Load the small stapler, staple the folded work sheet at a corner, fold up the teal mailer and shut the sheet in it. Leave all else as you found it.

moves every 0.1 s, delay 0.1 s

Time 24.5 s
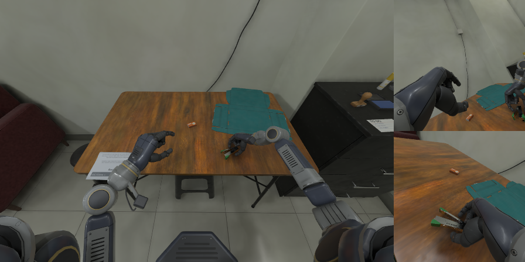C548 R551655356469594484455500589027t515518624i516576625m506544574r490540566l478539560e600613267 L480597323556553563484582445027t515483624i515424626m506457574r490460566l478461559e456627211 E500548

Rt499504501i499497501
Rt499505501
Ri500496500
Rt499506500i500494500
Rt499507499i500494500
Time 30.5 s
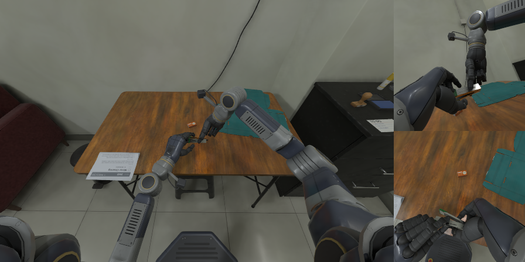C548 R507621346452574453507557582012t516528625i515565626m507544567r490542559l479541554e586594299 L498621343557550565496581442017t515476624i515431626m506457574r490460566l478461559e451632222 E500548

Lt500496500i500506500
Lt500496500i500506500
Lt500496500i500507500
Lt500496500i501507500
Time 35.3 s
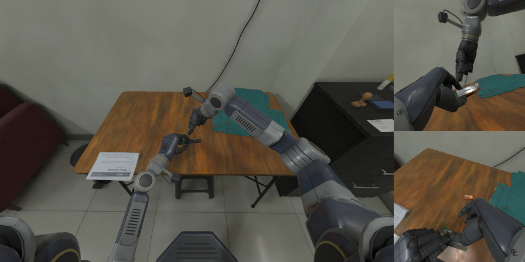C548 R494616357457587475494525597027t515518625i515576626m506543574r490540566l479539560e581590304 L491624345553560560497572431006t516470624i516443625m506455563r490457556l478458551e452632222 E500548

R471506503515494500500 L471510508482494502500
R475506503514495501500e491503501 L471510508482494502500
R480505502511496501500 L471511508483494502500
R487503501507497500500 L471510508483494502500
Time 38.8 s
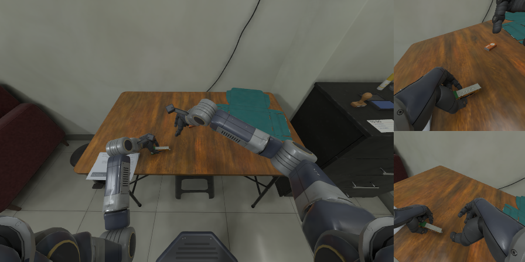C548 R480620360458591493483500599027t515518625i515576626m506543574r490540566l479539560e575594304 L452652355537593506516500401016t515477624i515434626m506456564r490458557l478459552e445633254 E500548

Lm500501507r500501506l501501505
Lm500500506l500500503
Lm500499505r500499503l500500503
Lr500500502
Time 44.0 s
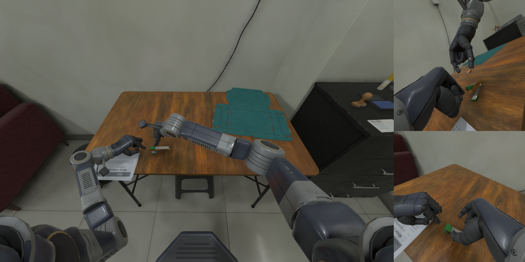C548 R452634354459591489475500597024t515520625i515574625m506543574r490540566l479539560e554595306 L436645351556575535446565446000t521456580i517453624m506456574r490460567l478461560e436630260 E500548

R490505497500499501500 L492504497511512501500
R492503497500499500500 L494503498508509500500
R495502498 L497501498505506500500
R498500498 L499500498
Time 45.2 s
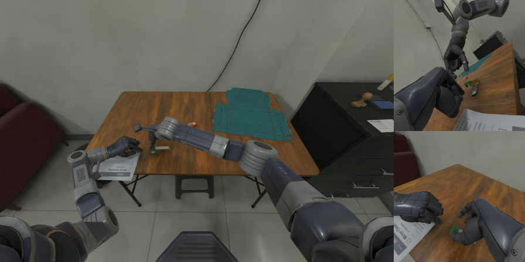C548 R448637353459591489474500596024t515520625i515574625m506543574r490540566l479539560e550596306 L435648350561570536439571464000t521456580i517453624m506456574r490460567l478461560e430627265 E500548

R501514499 L521511504500501501500
R501512499e500501499 L517509504
R501509499e500501499 L513508502500500500500
R501507500e499502498 L509507501
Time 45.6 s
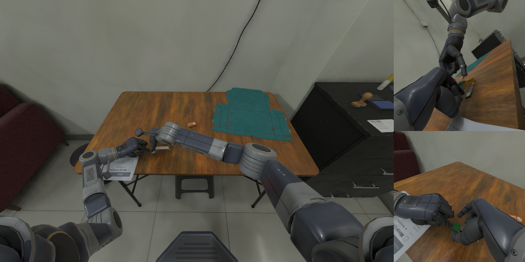C548 R448643353459591489474500596024t515520625i515574625m506543574r490540566l479539560e550597305 L442652352561571535438570465000t521456580i517453624m506456574r490460567l478461560e432628265 E500548

R501507499 L506506500
R501506499 L504505500
R501506499 L503506500
R501506499 L502505499
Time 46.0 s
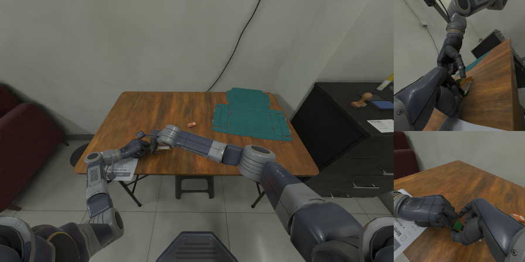C548 R448646353459591489474500596024t515520625i515574625m506543574r490540566l479539560e550598304 L444655353561571535439571465000t521456580i517453624m506456574r490460567l478461560e434628265 E500548

L501504499
hold
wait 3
Rt500506499i500496500 Li500501500
hold
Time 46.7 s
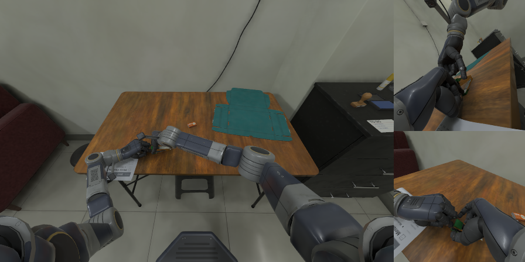C548 R448647354459591489474500596024t515520625i515574625m506543574r490540566l479539560e549599304 L444656353561570536439571465000t521456580i517451625m506456574r490460567l478461560e433628265 E500548

Rt500505500
Rt500503500i500496500 Li501503499
Rt500503500 Li501504499
Rt500504500i500496500
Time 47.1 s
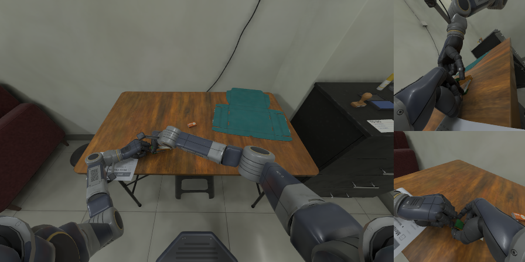C548 R448647354459591489474500596015t515526624i515568625m506543574r490540566l479539560e549599304 L444656353561570536439571465000t521456580i517449625m506456574r490460567l478461560e433628265 E500548

R501500499t500504500i500496500
Rt500504500i500496500 Li500505498
Rt500504500i500496500 Li500506498
Ri500496500
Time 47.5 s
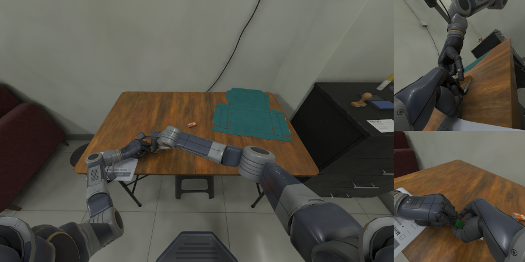C548 R448648354459591489474500596009t516530624i516565625m506543574r490540566l479539560e549599304 L444656353561570536439571465000t521456580i517450625m506456574r490460567l478461560e433628265 E500548

Rt499504500i499500500
Rt500502499i500497499 Li501506498
Rt500507497i501491497m500500498r500500498l500500498 Li501506498
Rt501512496i502486496m500500497r500500497 Li501507498
Rt501513496i502486496m500500497l501500497
Rm500500497r500500497
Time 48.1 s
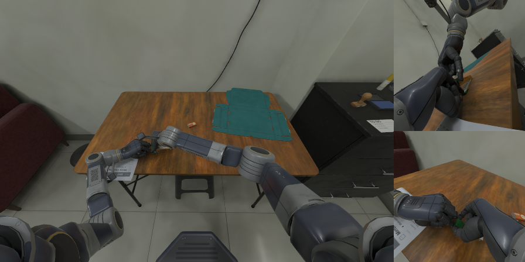C548 R448648354459591489474500596005t515533624i515562625m506543571r490540563l479539557e549599304 L444656353561570536439571465000t521456580i517451625m506456574r490460567l478461560e433628265 E500548

Rm500500497r500500497l501500497 Li501507497
Rm500500497
Rm500500497r500500497l500500498 Li501508497
Rm500500497l500500498 Li501506498
Rm500500497r500501497l500500498
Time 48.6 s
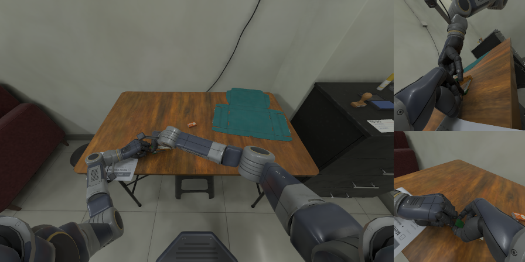C548 R448648354459591489474500596005t515533624i515562625m506544567r491540560l479539555e549599304 L444656353561570536439571465000t521456580i517451625m506456574r490460567l478461560e433628265 E500548

Li501508497
Rm500500497r499501498l500501498
R502498500 Li501509497
R503497500
R504496500m500501499r500502499l500501499
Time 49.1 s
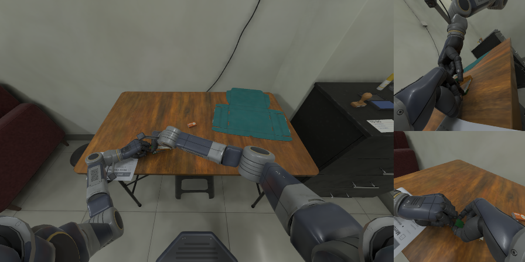C548 R448648354459591489474500596005t515533624i515562625m506544564r490541557l479540552e549599304 L444656353561570536439571465000t521456580i517451625m506456574r490460567l478461560e433628265 E500548

R505495501
R505494501
R505493501500501499500 Li501507497
R507492501
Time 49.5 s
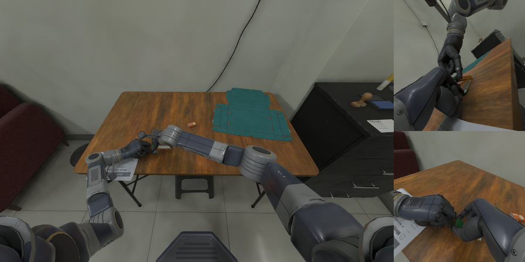C548 R449646354459591489473500596005t516533624i515562625m506545562r490542556l478541551e551599304 L444656353561570536439571465000t521456580i517452624m506456574r490460567l478461560e433628265 E500548

R509490502501500498500 Li501506498
R512488503
R515487503500500498500
R518488504500500498500e513493505 Li501507497
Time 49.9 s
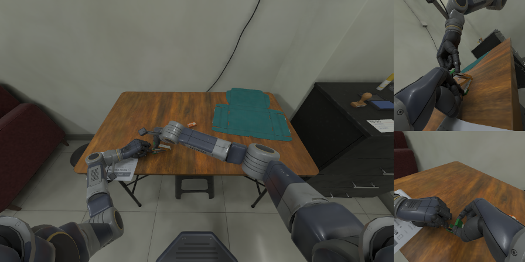C548 R453640355461592490474500597005t516534624i515561625m506545562r490542556l478541551e554597305 L444656353561570536439571465000t521456580i517452625m506456574r490460567l478461560e433628265 E500548

R520489505501500498500
R522491505501500497500
R523494505500500497500 Li502509497
R523498505500500498500
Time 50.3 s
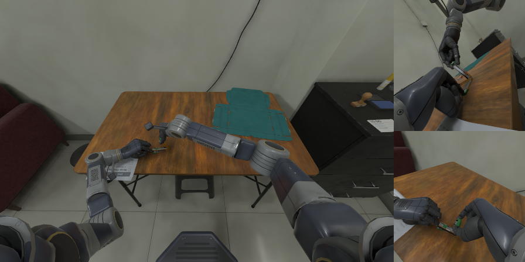C548 R461636357464593491474500597004t516534624i516561625m506545562r490542556l478541551e560595306 L444656353561570536439571465000t521456580i517451625m506456574r490460567l478461560e433628265 E500548

R523501505501500498500
R523505505501500497500
R522508505500500497500
R521511505500500497500e513501497
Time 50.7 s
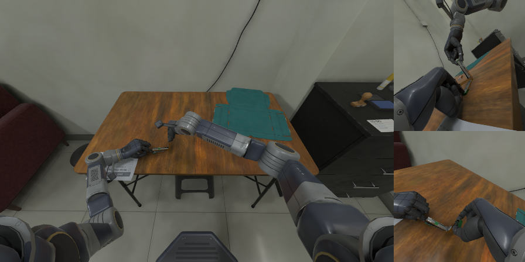C548 R471636360467594492474499597004t516534623i516561625m506545562r490542556l478541551e566596305 L444655353561570536439571465000t521456580i518452625m506456574r490460567l478461560e433628265 E500548

R519514504e512502496 Li500508497
R516516503501499498500
R513517503501500498500
R510518502500500498500
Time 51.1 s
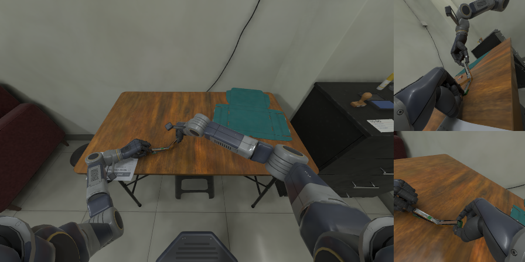C548 R480642362471595492474500597004t515534623i516561625m506545562r490542556l478541551e572598303 L444656353561570536439571465000t521456580i517453624m506456574r490460567l478461560e433628265 E500548

R508518501500500498500
R505515501501500498500
R503513500501500498500
R501509500
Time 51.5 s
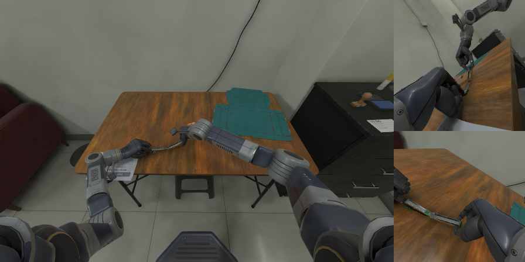C548 R484650363473596493474500597004t515534623i516561625m506545562r490542556l478541551e573600301 L444656353561570536439571465000t521456580i517453624m506456574r490460567l478461560e433628265 E500548

R500504500
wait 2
R500500500500500500500 Li501507497
hold
Li501506498
hold
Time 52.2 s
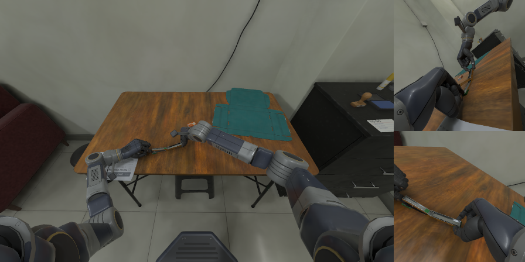C548 R484651364474596494474499597004t515534623i516561625m506545562r490542556l478541551e572601301 L444655353561570536439571465000t521456580i517453624m506456574r490460567l478461560e433628265 E500548

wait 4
Rt501508498i501493498
Rt500502499i500498499
Rt500499500i500501500
Rt500498500i500502500
Rt500497500i500503500 Li501506497
Rt500495500i500505500m500500501 Li501505497
Rt500488500i500511500m500500502r500498503l501498502
Ri500509501m500498507r500498506l500498505 Li500504498
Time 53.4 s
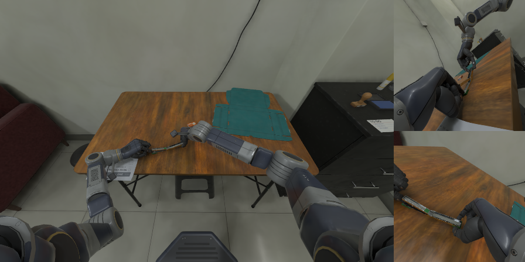C548 R484652364474596493474500597012t515529624i515566625m506545563r490542556l478541551e572601301 L444656353561570536439571465000t521456580i517453624m506456574r490460567l478461560e433628265 E500548

Rt500493501m500498508r500498505l500499504 Li500503498
Rm500499507l500500503
Rm500501505r500500502 Li500502499
Rr500500502l500500502
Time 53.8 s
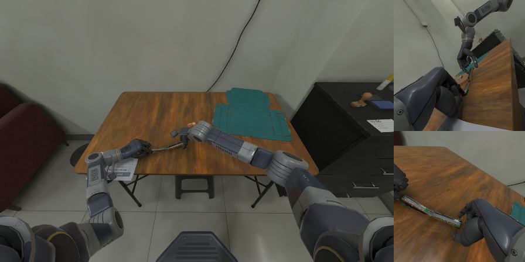C548 R484652364474596493474500597024t515520625i515574626m506543571r490540562l478540556e572601301 L444656353561570536439571465000t521456580i517453624m506456574r490460567l478461560e433628265 E500548

Rr500500502 Li500501499
Rm500500501r500500502l500500502 Li499501499
Rr500500502 Li499500500
Rr500500502l501500502 Li499499500
Li499499500
R500497499 L500502498
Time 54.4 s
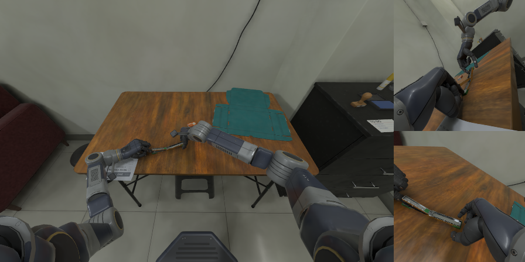C548 R484652364474596493474500597024t515520625i515574626m506543574r490540566l479539559e572601301 L444656353561571536439571465000t521456580i517452625m506456574r490460567l478461560e433628265 E500548

R501489499 L499498498i499499500
R501480499 L497492498
R501472499 L490483496i499498500
R500469499 L483477494i499498501
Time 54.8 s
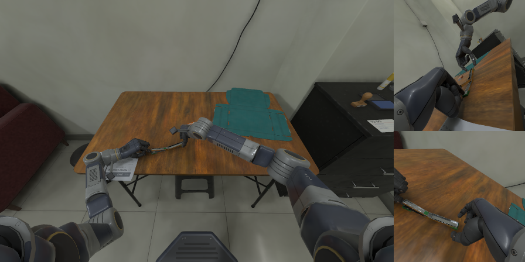C548 R484646363474596493474500597024t515520625i515574626m506543574r490540566l479539559e573600301 L442653352561571535439571465000t521456580i517453624m506456574r490460567l478461560e433628264 E500548

R501472499e501486508 L480474493
R501479498 L481476494i500499500
R501488499 L490486497
hold
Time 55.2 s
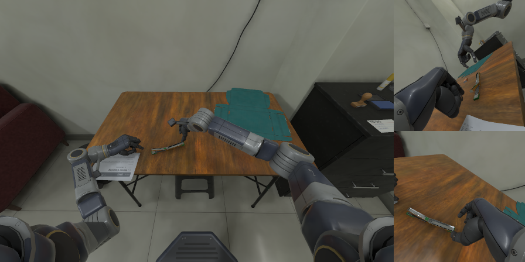C548 R484635363474596494474500597024t515520625i515574626m506543574r490540566l479539559e574595304 L434643350561571536439571465000t521456580i517453624m506456574r490460567l478461560e430627265 E500548

Li500501500
Li500502500
Li500501500
Li500499500
L500499499 B503504500
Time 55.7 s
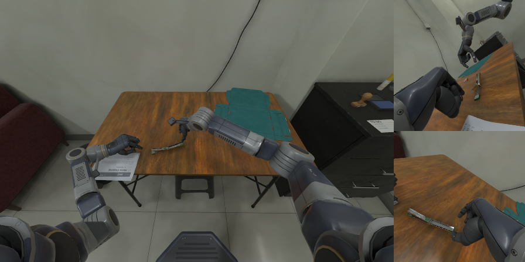C548 R484635363474596493474500597024t515520625i515574626m506543574r490540566l479539559e574595304 L434643350561571535439571465000t521456580i517453624m506456574r490460567l478461560e430627265 E500548

B509514499
Li500498501 B517527499
R496502501499500499500 Li500498501 B524538499
B528544499
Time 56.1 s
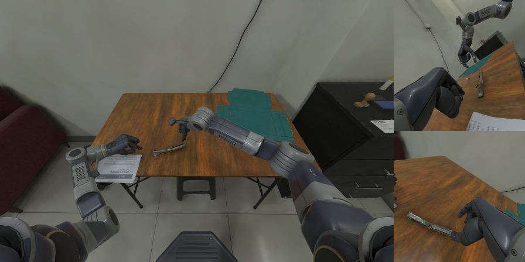C548 R484635364474596493474499597024t515520625i515574626m506543574r490540566l479539559e570595307 L433643351561571536438570465000t521456580i518454624m506456574r490460567l478461560e425627268 E500548

B529545498
R501498498 B527541498
B522533499
B514521499
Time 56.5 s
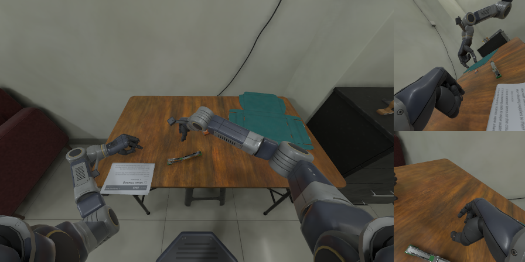C548 R485635363475597493474501597024t515520625i515574626m506543574r490540566l479539559e575595303 L434644350561571535439571465000t521456580i518453624m506456574r490460567l478461560e431627265 E500548

B505508499
hold
hold
hold
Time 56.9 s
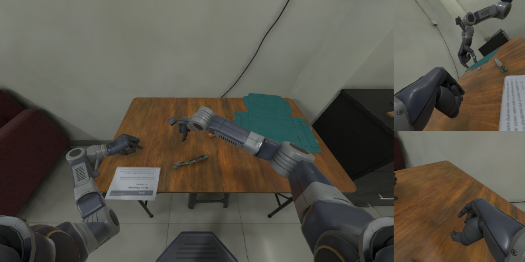C548 R485635363475596493474500597024t515520625i515574626m506543574r490540566l479539559e575595303 L435643350561571535439571465000t521456580i518453624m506456574r490460567l478461560e431627265 E500548

hold
hold
hold
hold
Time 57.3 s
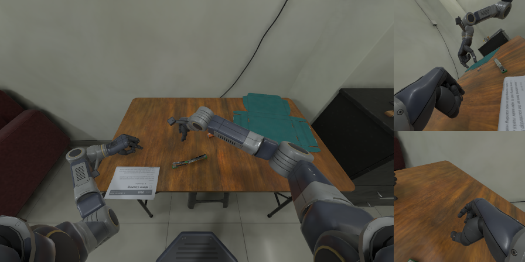C548 R484635363475596493474501597024t515520625i515574626m506543574r490540566l479539559e574595304 L434644350561571535439571465000t521456580i518453624m506456574r490460567l478461560e430627265 E500548

hold
hold
Li500499500
Lt499499508i498491503
Lt498507527i497472504
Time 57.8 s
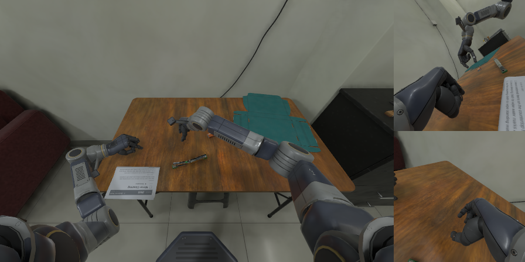C548 R484635363475596493474500597024t515520625i515574626m506543574r490540566l479539559e574595304 L434643350561571535439571465000t521456580i518453624m506456574r490460567l478461560e430627265 E500548

Lt496530542i497455503
Lt495553534i499456499
Lt496548516i500464495
Lt498527501l501500500
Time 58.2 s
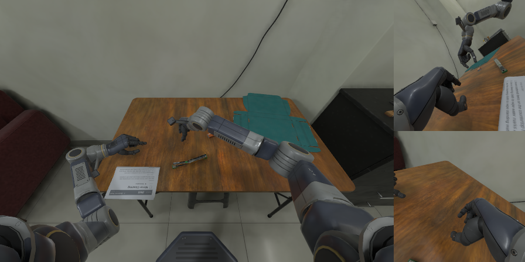C548 R484635363475596493474500597024t515520625i515574626m506543574r490540566l479539559e574595304 L434643350561571535439571465046t516493625i515408627m506456574r490460567l478461560e430627265 E500548

Lt499511497
Lt500505499i500497499
hold
Rt500498500i499502500 Lt500495501i500502501
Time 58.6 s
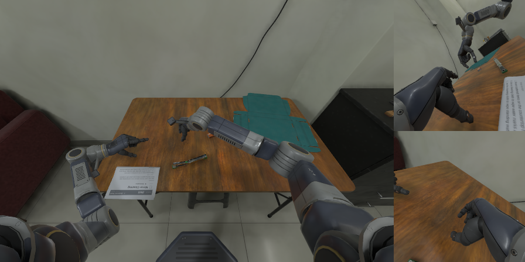C548 R484635363475596493474500597024t515520625i515574626m506543574r490540566l479539559e574595304 L434643350561571535439571465071t515512623i515395624m506456574r490460567l479461560e430627265 E500548

R507500502500499501500t500497500i499503500 L502492498497498500500t500483502i500511502
R515502506t500497500i500503500 L504485496494496500500i500511501
R521504509499498502500 L507482493490494500500t500488500i500513500
R524505510499497503500 L509482492487492500500t500490500i500511500
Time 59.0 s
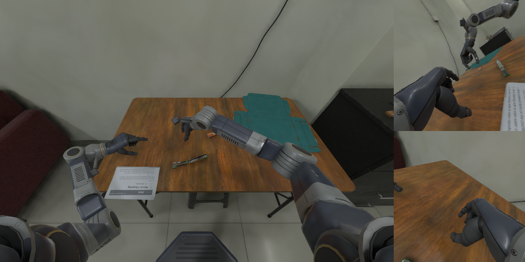C548 R488636365474596492473501596028t515517625i515577626m507543574r490540566l479539559e576595303 L435640349560573533440568457051t515497625i515406625m506456574r490460567l479461560e431627264 E500548

R527505512499497503500 L509483492486491500500t500489499i500513500
R529505513499497503500e515501493 L509483492486491500500t500489500i500513500
R529506513499497503500e514501493 L509483492486491500500t500497500i500503500r500500499l500500499
R530506513499497503500e511502493 L508483492486490499500i500501500
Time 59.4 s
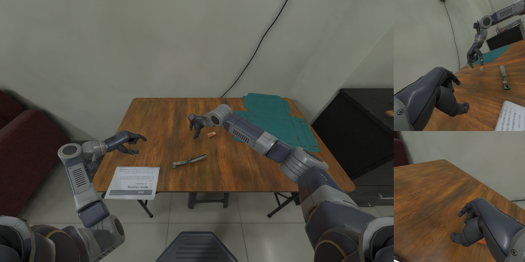C548 R502639372469595489468501595029t515517625i515577626m507543574r490540566l479539559e584597299 L439631345555580523449554434030t515485624i515421625m506456574r490460566l479461560e436630259 E500548

R530506513499497504500e509502494 L508482492485490499500t500498500i500503500
R529506513500497503500 L508483492485491500500
R529506513500497503500 L508483492486491500500t500499500i500501500
R529506513499497503500 L508483492486491499500t500495499i500506499m500500499
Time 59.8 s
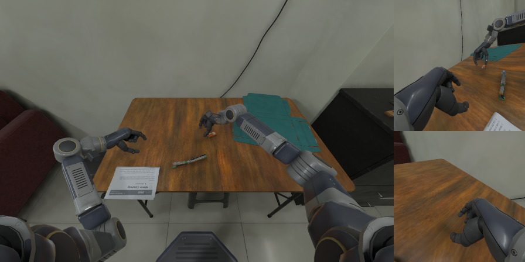C548 R513641377466593486463500593029t515517625i515577626m506543574r490540566l479539559e587598297 L441625342553584514458540418028t515483624i515424625m506456574r490460566l478461559e436631258 E500548

R527505512499497503500 L508484493486492499500t500499500i500502500m499500500
R524505511500498502500 L508485493486492500500t500494499i500506499m500500499r500500499l501500499
R520504509500498502500 L506487494488493500500t500501500i500498500m500500501r500500501l501500500
R516503507499498502500 L505489495491494500500r500500501
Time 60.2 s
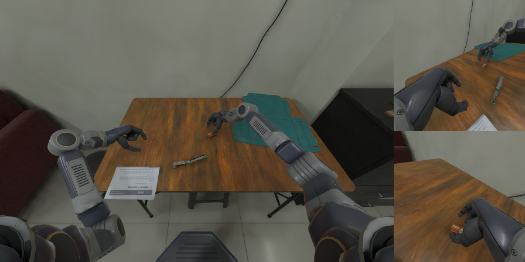C548 R525644383462591484460500592029t515517625i515577626m507543574r490540566l479539559e587598296 L445618338552585502471520406022t515480624i515428625m506457573r490460565l479461559e435629261 E500548

R510501504 L503493496495497500500m500500501l500500501
R504500501
hold
hold
R500510499
